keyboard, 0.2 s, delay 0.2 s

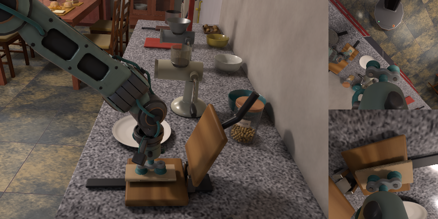R -3 504 540, 8 100 5, -99 9 -7, 0. L -344 54 707, 0 100 0, -54 0 84, 40. Camera 544, 3 51 86, 100 -6 0

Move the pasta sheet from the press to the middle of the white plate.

R> a7 r14 w40 q3
